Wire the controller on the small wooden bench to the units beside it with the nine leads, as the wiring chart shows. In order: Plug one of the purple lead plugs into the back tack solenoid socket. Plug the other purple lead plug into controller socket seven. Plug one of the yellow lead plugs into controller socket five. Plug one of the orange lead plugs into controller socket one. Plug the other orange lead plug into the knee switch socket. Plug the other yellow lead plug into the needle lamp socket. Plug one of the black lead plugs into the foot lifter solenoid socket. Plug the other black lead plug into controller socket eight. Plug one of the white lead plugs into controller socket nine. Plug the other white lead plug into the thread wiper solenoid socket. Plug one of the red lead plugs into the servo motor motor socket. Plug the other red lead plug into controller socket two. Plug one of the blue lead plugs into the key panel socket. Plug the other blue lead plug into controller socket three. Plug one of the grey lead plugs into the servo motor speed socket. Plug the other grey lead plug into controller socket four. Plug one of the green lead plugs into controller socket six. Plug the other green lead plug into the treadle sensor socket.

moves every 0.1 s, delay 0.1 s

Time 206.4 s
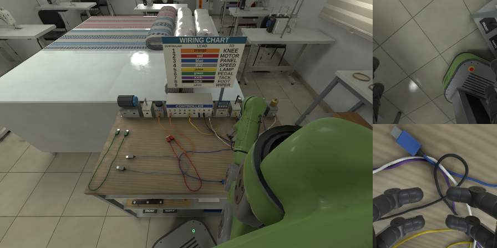C549 R569664364500600499408500461023t518481631i518520631m482520631r482480631e544623295 L357669228500600499561501579126t518574647i518426647m482426647r482574647e430629221 E470550

B534561500
B535561500
B534560501
B533559501
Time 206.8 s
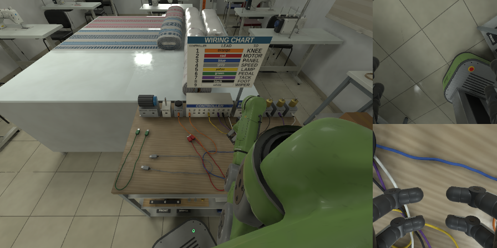C549 R569664364500600500408500461023t518481631i518520631m482520631r482480631e545623295 L358670228500600500561500579126t518574647i518426647m482426647r482574647e431629221 E470550

B532557500
B530554500
B528550500
B525546500
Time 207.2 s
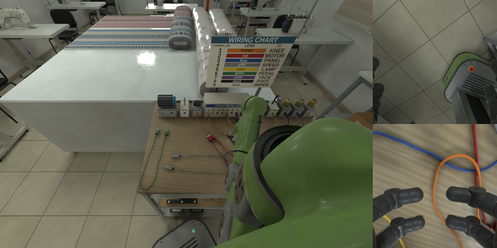C549 R569663364500600500408500461023t518481631i518520631m482520631r482480631e546623294 L358670228500600499561500579126t518574647i518426647m482426647r482574647e432629221 E470550

B522540500
B519535500
B516529500
B513522500
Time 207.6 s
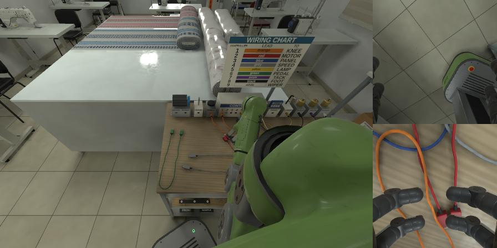C549 R570663364500600500408500461023t518481631i518520631m482520631r482480631e546623294 L358670228500600500561500579126t518574647i518426647m482426647r482574647e432629221 E470550

B509515500
B505508500
hold
hold
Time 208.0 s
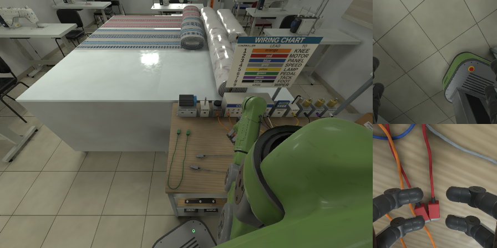C549 R570663364500600500408500461023t518481631i518520631m482520631r482480631e546623294 L358670228500600499561500579126t518574647i518426647m482426647r482574647e433629221 E470550

hold
hold
hold
R499501499497499498500t500502500i500498500m500498500r500502500
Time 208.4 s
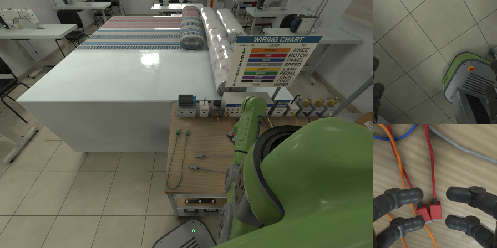C549 R569664364500600500408500461023t518481631i518520631m482520631r482480631e544623294 L357669228500600499561501579126t518574647i518426647m482426647r482574647e430629221 E470550

R501504499493499497500t500505500i500495500m500495500r500505500
R501508499490499496500
R501513499488498495500t500500499i500498499m500498499r500502499
R502517499489498495500t500505496i500490495m500490495r500510495e499493513
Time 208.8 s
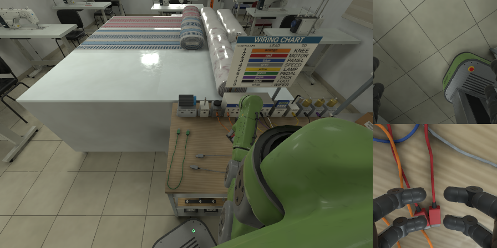C549 R569666364504599490408500460016t518485631i518516631m482516631r482484631e545620298 L358670228500600499561500579126t518574647i518426647m482426647r482574647e431629221 E470550

R501518499492498496500t500499499i500498499m500498499r500502499e499497509
R500516498t500504498i500492497m500492497r500508497e499503504
R500512499t500499502i500503503m500503503r500497503
R500507499
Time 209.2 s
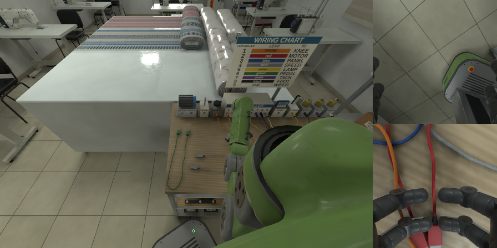C549 R570674363510597478409500457009t518486629i518511628m482511628r482489628e544619302 L357670228500600499561501579126t518574647i518426647m482426647r482574647e431629220 E470550

R500503499
Rr500496502
R501501499m500501500
Rr500497501
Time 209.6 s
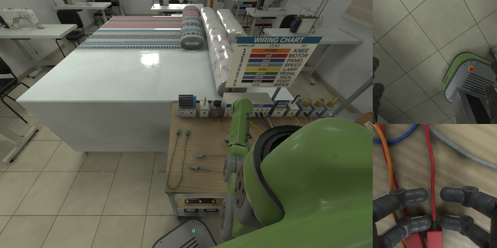C549 R570676363510597479409500458011t518486630i518514631m482513631r482487630e544621302 L358670228500600500561500579126t518574647i518426647m482426647r482574647e431629221 E470550

hold
hold
hold
Rt500503500i500497500m500497500r500502501
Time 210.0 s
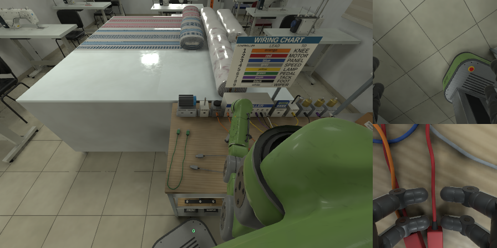C549 R570676363510597479409500457012t518486630i518514631m482514630r482486631e544621302 L358670228500600499561500579126t518574647i518426647m482426647r482574647e431629221 E470550

Rt500505500i500495500m500495500r500505500
Rt500505500i500495500
Rt500504500i500495500m500495500r500505500
Rt500504500i500495500m500495500r500505500
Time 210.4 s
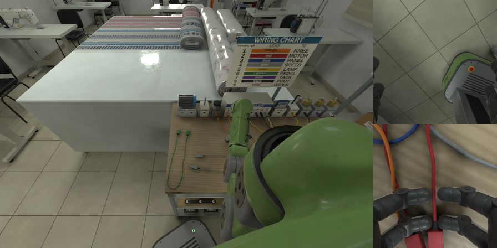C549 R570676363510597479409500458004t518490630i518510631m482510631r482489631e544621302 L358670228500600499561500579126t518574647i518426647m482426647r482574647e431629221 E470550

Ri500495500m500500499r500501500
Rt500504500i500495500m500501500r500500499
Rt500504500i500494499r500500499
Rt500505500i500494499
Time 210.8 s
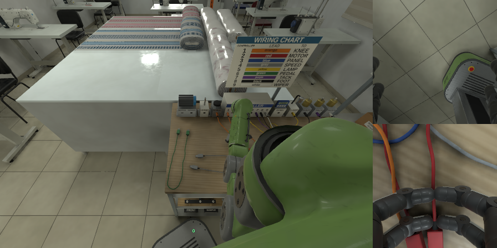C549 R570676363510597479409500458000t518493631i518506632m482509631r482490631e544621302 L358670228500600499561500579126t518574647i518426647m482426647r482574647e431629221 E470550

R501499499t500506499
R502498499499501500500t500502498i500496497m500499499
Rt500508493i500486490m500488493r500511494
Rt500514488i500477482m500480487r500519488
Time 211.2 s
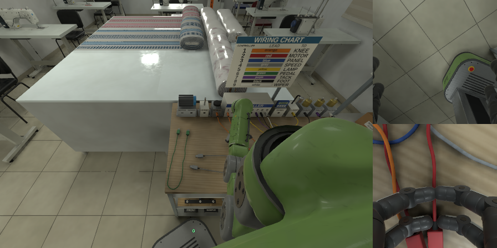C549 R570675363510597478409500458000t518495633i518506634m482510631r482489631e545620302 L358670228500600499561500579126t518574647i518426647m482426647r482574647e431629221 E470550

Rt500512491i500480486m500484490r500516490
Rt501509494i500485490m500489494r500511494
Rr500511494
hold
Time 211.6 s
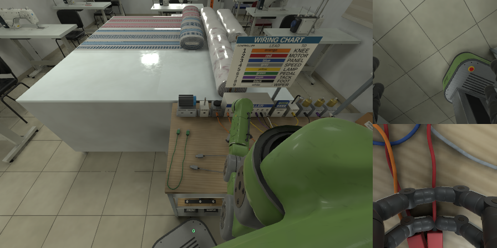C549 R570675363510597478409500458000t518495631i518505632m482507630r482491630e545620302 L358670228500600499561500579126t518574647i518426647m482426647r482574647e431629221 E470550

R500499500t500512492i500481487m500485491r500515491
R499498499t500509494i500485490m500489493r500511493
R497498499
R494498498
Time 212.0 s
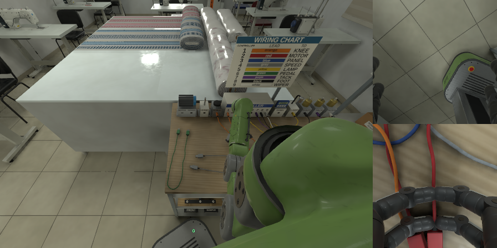C549 R570675363510597478409500458000t519495631i518505632m482507630r482491630e545620302 L358670228500600499561501579126t518574647i518426647m482426647r482574647e431629221 E470550

R491497497
R487498496
R484499495
R483499495
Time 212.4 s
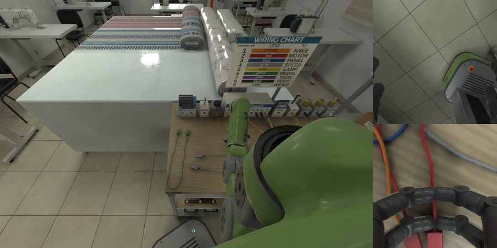C549 R566674362510597478409500458000t519495631i518505632m482507630r482491630e543620301 L357670228500600499561501579126t518574647i518426647m482426647r482574647e431629221 E470550

R484500495t499511493i500482488m500486492r500514492
R487501496t499512492i500480486m500484490r500516490
R490502497t500514490i500478484m500482488r500519488
R494502498t500513490i500479484m500483488r500518488
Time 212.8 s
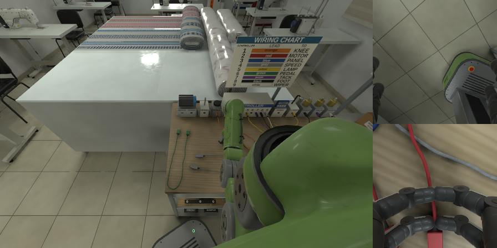C549 R559674360510597478409500458000t518495631i518505632m482507630r482491630e541621298 L358670228500600499561500579126t518574647i518426647m482426647r482574647e431629221 E470550

R497503498t500509494i500484490m500488493r500512493
Rt500509494i500485490m500489494r500511494
hold
Rm500489493
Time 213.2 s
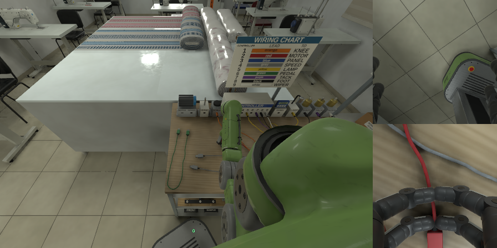C549 R557676360510597478409500458000t518495631i518505632m482507630r482491630e540622298 L358670228500600499561500579126t518574647i518426647m482426647r482574647e431629221 E470550

Rt500511493i500482488m500486491r500514491
Rt500512491i500480485m500484489r500516489
Rt500514490i500478483m500482487r500519487
R501499500t500513490i500479484m500483488r500517488
Rt500509494i500484490m500488493r500512493
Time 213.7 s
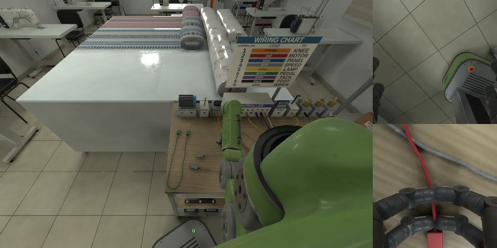C549 R557676360510597478409500458000t518495631i518505632m482507630r482492630e540622298 L358670228500600499561500579126t518574647i518426647m482426647r482574647e431629221 E470550

Ri500485490m500489494r500511494
hold
Rm500489493
Rt500511493i500482488m500486491r500514491
Rt500509493i500485489m500488492r500512492
Rt500499497i500497494m500498496r500503496
